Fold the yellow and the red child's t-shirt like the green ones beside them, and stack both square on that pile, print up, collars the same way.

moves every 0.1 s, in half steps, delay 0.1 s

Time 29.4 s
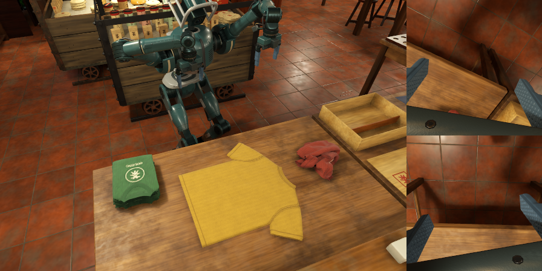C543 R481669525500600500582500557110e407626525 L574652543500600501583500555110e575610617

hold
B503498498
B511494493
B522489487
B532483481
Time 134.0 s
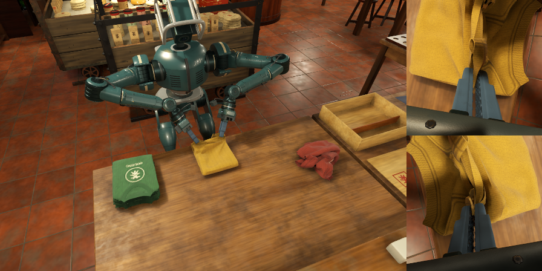C543 R489711465557576469527447419004e388643474 L516711474473576441473553580006e593656546

hold
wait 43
R499508502498500499500 L499508502499500497500e499494497
R498514506496500499500 L498514506e501502498
R496518505496500499500 L497516508496500499500e502510501
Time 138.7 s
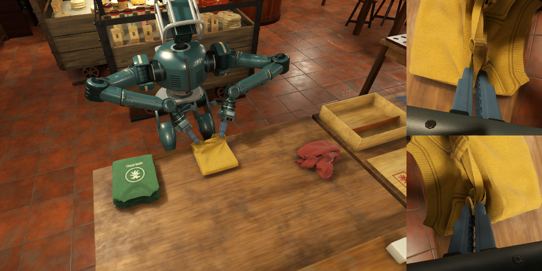C543 R489713466557575468527446420004e388644473 L515713475474576440474554580006e593656545

R498516506496500499500 L499516508
R497516508496500499500 L500516506496500499500
R497516508496500499500 L498516506496500499500
R498516506496502499500 L497518508
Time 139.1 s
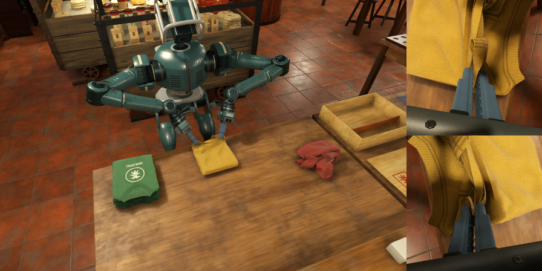C543 R488716467558574466526444422004e388648473 L515716476474574438474556578006e593658546

R498516506 L497516508498500499500
R499510504497500501500 L499510504498500499500
hold
hold
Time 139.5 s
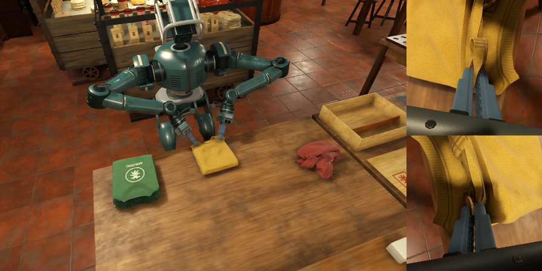C543 R488719468558574465526443422004e388650472 L515718477475574437474557578006e593660546

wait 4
R501500498
hold
hold
hold
R500500500502500501509 L500500500500500500507
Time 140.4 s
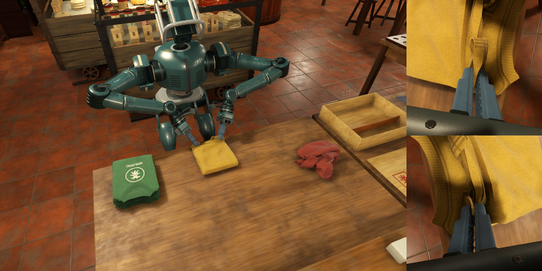C543 R488719468558574465526443422005e388650472 L515718477475574437474557578006e593660546

R499498502502500501510 L500498500502500501510
R499496502504500501505 L499496502504500501504
R499496504506500502503 L499496504506500502500
R499496504506500502500e501486503 L499496504506500502505
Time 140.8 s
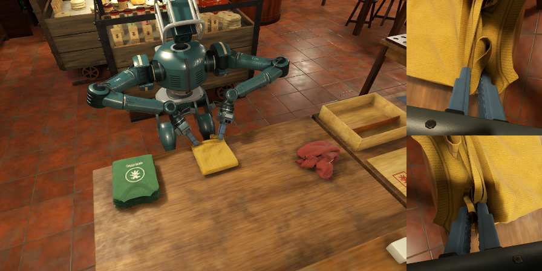C543 R488718469557576467527446420017e388649472 L515718478474575440473554580011e593659546

R498496506506500502508e501488503 L498496506506500502514
R497498508506500502500e499490502 L497498508506500502500
R497498509506500500500e499490504 L497498509506500502504
R496500513509500503500 L496500511509500503500
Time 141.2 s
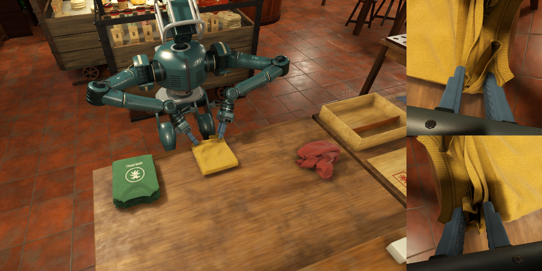C543 R487717470556578471527450418024e388646473 L514717479473578443473550582026e593658546

R495500515513500504500 L495500515513500504500
R495502521517498506500 L493500521517500506500
R491502527519500506503 L491502527519500506500
R490502528519500506500 L490502528519500506500
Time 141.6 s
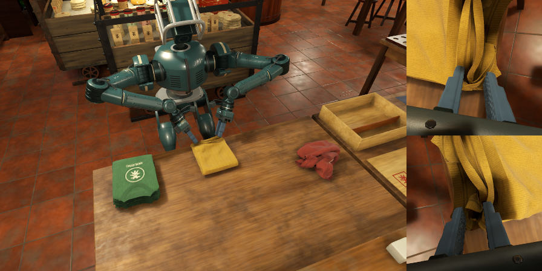C543 R486718474553583480529460413024e388643474 L513717483470582452471540587026e593656546

R491502527519500506500 L491502527519500506500e498488499
R493504521519500506500 L493502521517500506500e498488499
R496502513517500506505 L496502511517500506507
R495494503513500504500e499488504 L502496507515500505500
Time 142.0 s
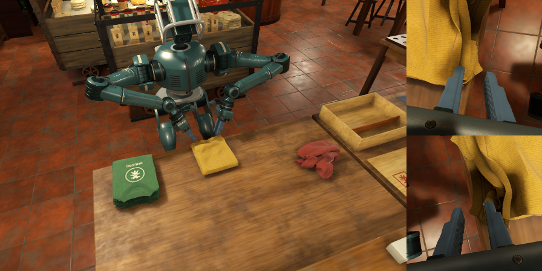C543 R484718479549587491530474408032e388642474 L511718488466587464469526591028e593655546

R492486497511500504506 L508486503511500504510
R487476494509500503500 L512476502509500503500
R484470490509500503505 L517468499509500503505
R482460485510500501500 L526460498509500503500
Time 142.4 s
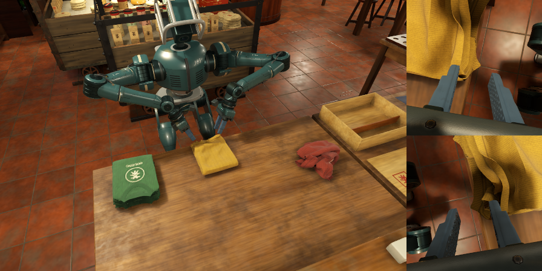C543 R482713477547588498531481407043e385640476 L514713488464588471469518593043e594652548

R479452480510498501505 L528454497509500503505
R478450478509498503500 L529452495509502503500
R479454476509500503500 L530452493508502503500
R484460480508500503500 L526460492508500503500
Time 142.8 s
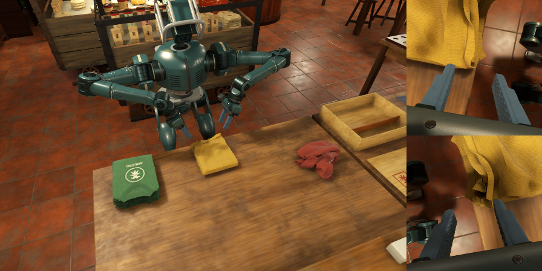C543 R477703473545589504532489406048e379639479 L520703487462589477469511594048e595650552

R487470483506500502500 L519472494
R493486489 L510484495502500501500
R499496497500500500503 L504494499502500501503
Re503492503
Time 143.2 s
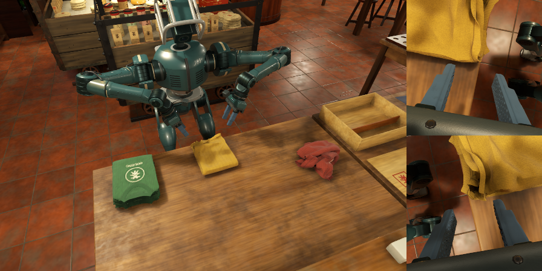C543 R476699470544589507532491406051e378639480 L523699486461590479469508595051e595650553

R500500500 Le499494502
hold
hold
hold
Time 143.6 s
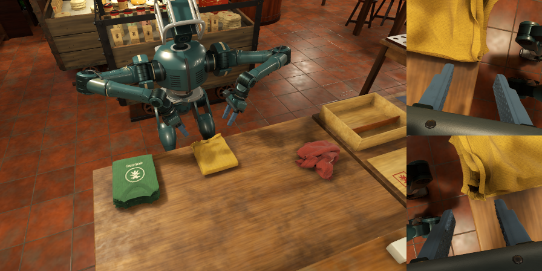C543 R475699470544589506532491406051e378638480 L523699486461590479469508595051e595649553

hold
R507500485502500501500 L501500484
R517500468 L506500464502500501500
R525502451504500501500 L508502446504500501500
R530502443504500501500 L509502436504500501500
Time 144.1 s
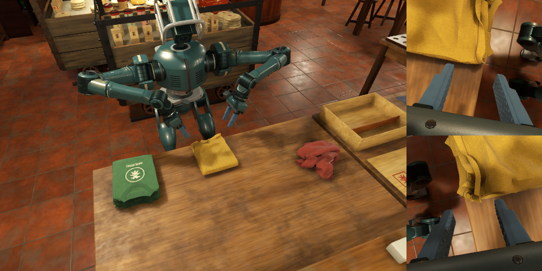C543 R479699464544590508532493405051e382639478 L524699479460590480469507595051e593649548

R534500436504500501500 L510502427504500501500
R536502436506500502500 L510502425504500501500
R536502438506500502500 L509502429504500501500
R532502441504500501500 L508502433504500501500
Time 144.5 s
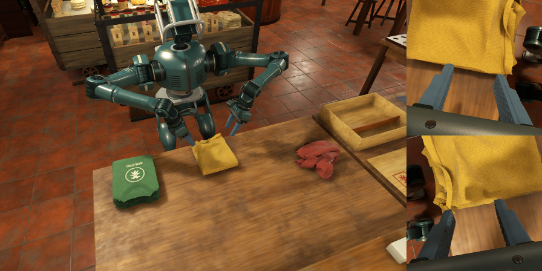C543 R485700452542590511532497405051e394642472 L526699465460590483469504595051e587650537

R529504446504500501500 L507502441506500502500e468500457
R527504452504500501500 L506506445
R525508458504502501500e548508489 L505508449504498501500
R526512460504502501500 L503512453
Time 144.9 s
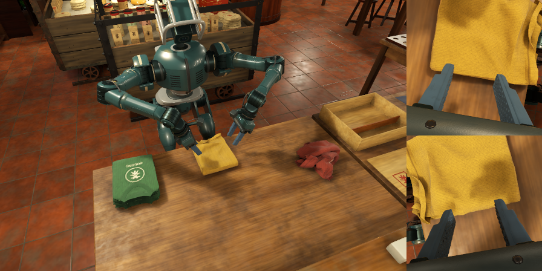C543 R492700441541590514532500405051e405645469 L527700453459590487469500595051e580651528

R524520462504500501500 L503518454504500501500
R520524465 L503524459504500501500
R518526470502500501500 L501526465
R516524478504500501500 L501524473502500501500
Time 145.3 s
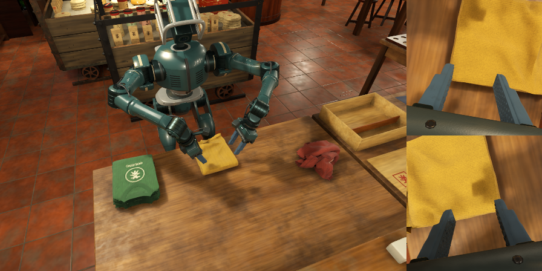C543 R496705433540590517532503405051e414649467 L528705443457590489468496595051e573655520

R512520483 L501520479502500501500
R508516488 L501518485502500501500
R504508495
hold
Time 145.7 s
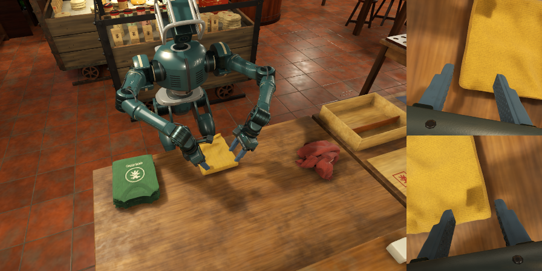C543 R499709429540590518532505405051e419652467 L528709439457590491469495595051e569657517

R500500500 L500500500
hold
hold
R501504498 L500504500
R503510499502500501500 L500510500
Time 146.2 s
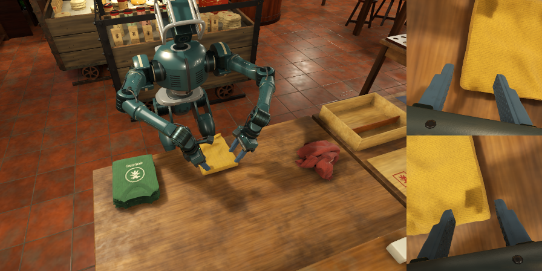C543 R499710429540590518532505405051e419653467 L528709439457590491469495595051e569657517

R503518499 L501518498502500501500
R504520499502500501500 L501522498
R504524499 L500522500502500501500
R504526499502500501500 L500524500502500501500
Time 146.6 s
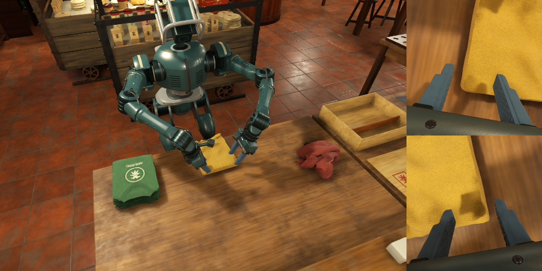C543 R500714429539590519532506405051e421655466 L528713439457590492469494595051e569660517

R505526497 L500526500
R505526497502500501500 L498526499502500501500
R505524497 L500524500
R504522499502500501500 L501522498502500501500
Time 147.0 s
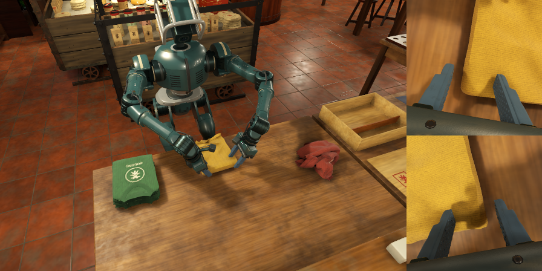C543 R501720429539590521532508406051e423659466 L528719439456590493469492595051e568663516

R503518499 L501518498
R503512499 L498512499
R503506499 L500506500
R500504500 L500504500
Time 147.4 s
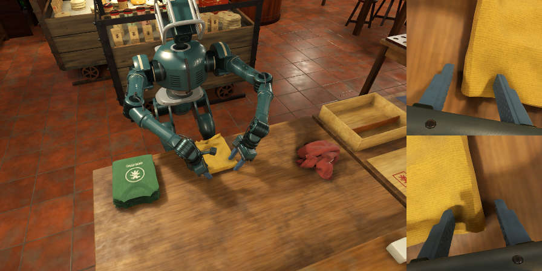C543 R501722429539590521532508406051e424660466 L528721439456590493469492595051e567664516

hold
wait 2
R500502500 L500504500
R500504500
R500506500 L500504500
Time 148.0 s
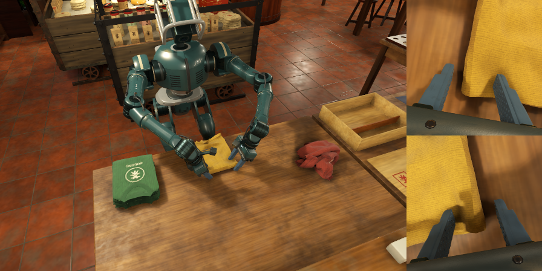C543 R501722429539590521532508406051e424661466 L528722439456590493469492595051e567664515

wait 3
R500504500
R500506500
hold
R500506500
hold
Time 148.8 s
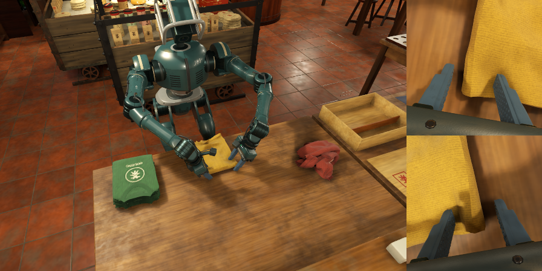C543 R501723429539590521532508406051e424661466 L528722439456590493469492595051e567665515

hold
hold
hold
R500504500500500500496 L500502500500500500496
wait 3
R501504498500500500495 L501502498500500500495
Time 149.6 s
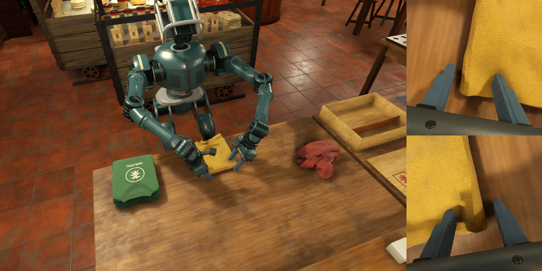C543 R501723429539590521532509406047e424661466 L528722439456590494469491595047e567665515

hold
R500504500500500500494 L500502500500500500494
hold
R499504502500500500495 L499500502500498500494
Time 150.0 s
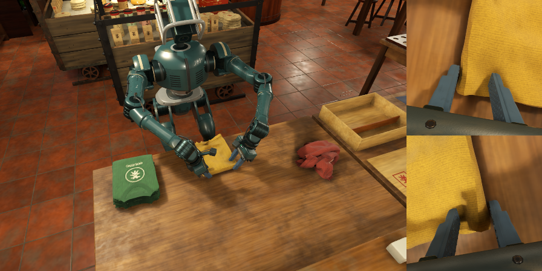C543 R501722429539589522532509406037e424661466 L528722439456589494469491595037e567665515

hold
R499504502497502501493 L499502502500500500495
R499504504 L499502504
R499504504500500500495 L499502504500500500494
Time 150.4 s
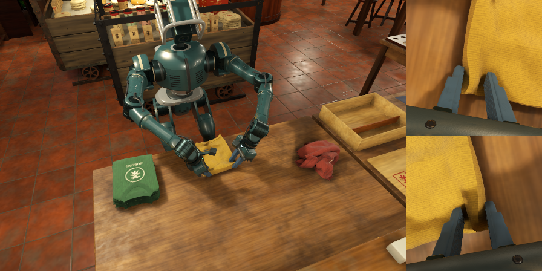C543 R501722430539590521531509405025e423660466 L528722440456589494468491594027e568664516

R499504504 L499502504
R499506504500500500494 L499502504500500500494
R498504506 L499502504
R498506506499500502494 L501502504500500500494
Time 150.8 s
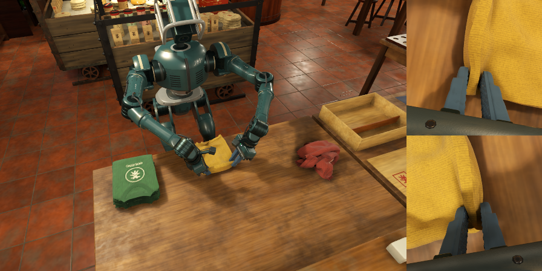C543 R501722431540589521531509405016e422660466 L527722441455589494468491594016e569664517

R497506508 L500504506
R496506507500498500496 L498504506501500498496
R496506507 L497504508
R497506509499500502497 L497502508500500500497
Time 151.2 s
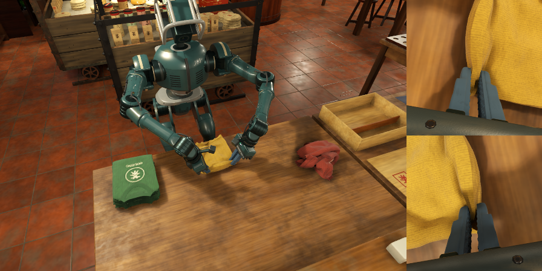C543 R500722432540589521532508406009e420660466 L527722442456590494468491594011e570664518

R497506509 L499502508
R495506509 L497504508500500500497
L498504506501500498497
R499506504502500501497 L499504502501500498497
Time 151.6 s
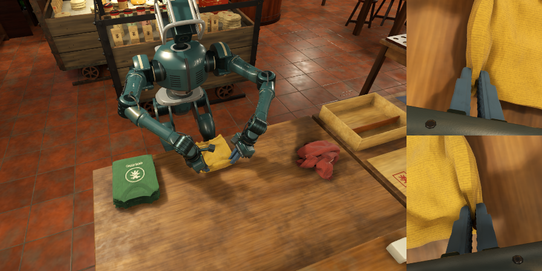C543 R500722433539590521531508405007e419659466 L526722444456589493468492594009e572664519

R499506502
hold
L499502502
R499500502498498499500 L499496502500500500500
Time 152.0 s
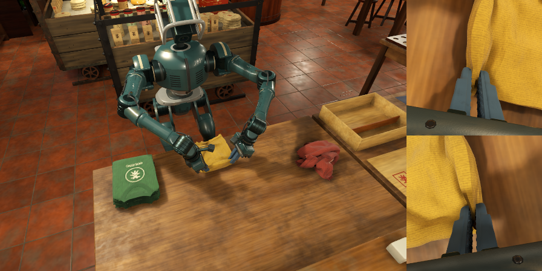C543 R500722433540589521531509405007e419659466 L526722444456590493468492594009e572663519

R499492504 L501490503498500499500
R498482506496500501500e489478502 L499482504496500499500
R498474506494500500500e486470504 L499474504494500498497
R497468508492500497500 L500468506492500497500
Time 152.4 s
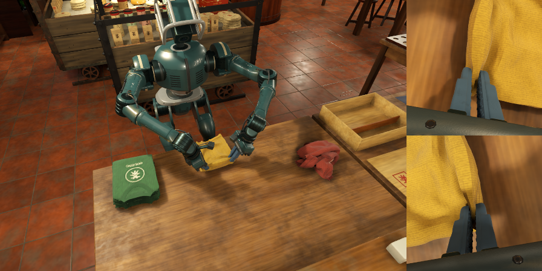C543 R499718434540590518532505405006e416655466 L526718445457590491468494595009e574661520

R497464508492500497500 L498464506492500497500
R497462508492500497500 L497462508492500497500e511470512
R497460508492500497500 L497462508492500497500
R497460509492500497500 L497462508492500497500
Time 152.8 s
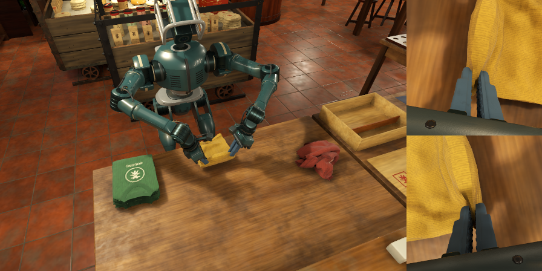C543 R499711436542590513532499405006e412650467 L526710446459590485468501595008e577656524

R497460509492500497500 L497462508492500497500
R497460509492500497500 L497460509492500497500
R496458511491500497500 L496458511492500497500
R496456513491500497500 L496456513491500497500
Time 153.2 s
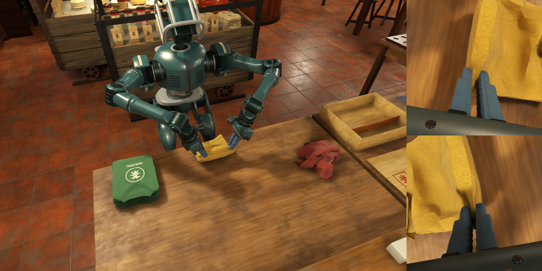C543 R498702438544590507532493405006e408644469 L525701448460590480468507594008e579651527

R495454515491500497500 L496456513491502497500
R494454517491500497500 L495456515491500497500
R494452517491500497500e480466514 L495454515491500497500
R494452517491500497500 L495452515491500497500
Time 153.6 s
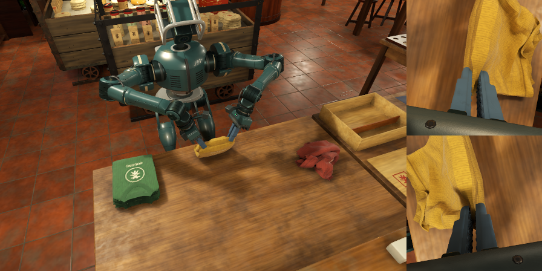C543 R497691442546589501531485406006e403638471 L524691451463589473469515594008e581646531

R494452517491500497500 L497452516491500497500
R496452513491500497500 L496454513491500497500
R496452511491500497500 L496454511491500497500
R497454508491500497500 L498454506491500497500
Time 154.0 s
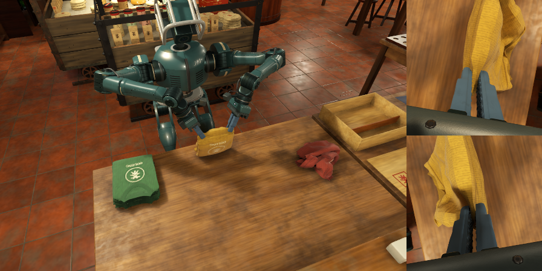C543 R496681445548588495531478408006e399632474 L523681454465588467469522592008e583642535

R499454504491500497500 L499454504491500497500
R501454498492500497500 L501456498492500497500
R502456494492500497500 L502458494492500497500e494476504
R503456491492500497500 L504458489492500497500
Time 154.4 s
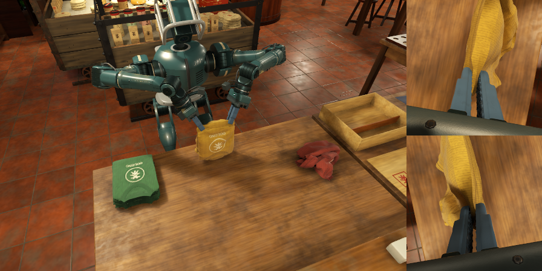C543 R496670444550586489530471409006e398629476 L523670453467586461470530591008e582637537

R504456487491500497500 L505456485492500497500
R506458481491500497500 L506458481492500497500
R508458477492500497500 L508458477491500497500
R509458473492500497500 L509460473491500497500
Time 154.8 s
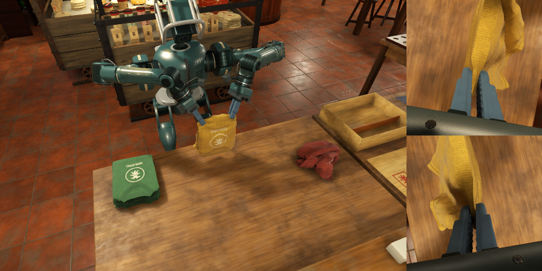C543 R497662441552584484529465411006e400626477 L524662450468584456470535589008e580634536

R510458472491500497500 L510460470491500497500
R510460470491500497500e521486505 L511462468492500497500
R508464471492500497500 L510466470492500497500
R508472477494500498500 L509472473494500498500
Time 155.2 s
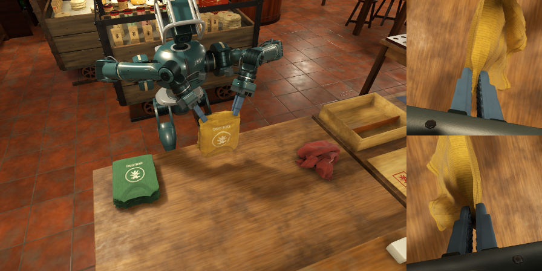C543 R500652434553582479529459413006e404624478 L527653442470582451471541587008e576632533

R506482481496500499500 L506480481496500499500
R504490489 L504488489
L501496496498500499500
hold
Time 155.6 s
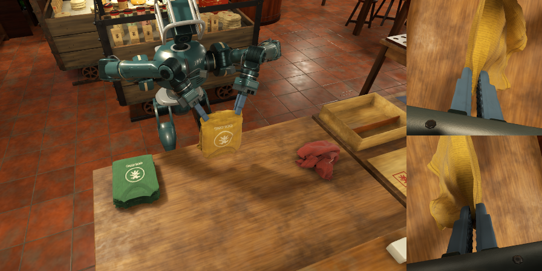C543 R500651432554582478529458414006e406623478 L527651440470582450471542586008e575631531

hold
hold
hold
hold
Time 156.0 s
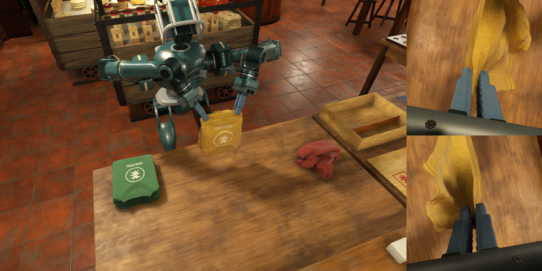C543 R500651432554582478529458414006e406623478 L528651440470581450471542586008e575631532

hold
hold
hold
hold
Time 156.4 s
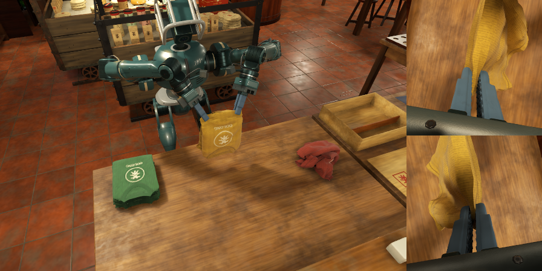C543 R500651432554582478529458414006e406623478 L528651440470581450471542586008e575631532

hold
hold
hold
hold
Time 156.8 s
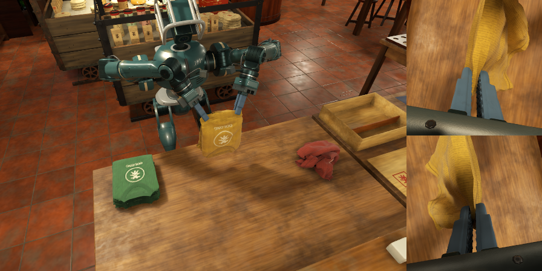C543 R500651432554582478529458414006e406623478 L528651440470581450471542586008e575631532

hold
hold
hold
hold
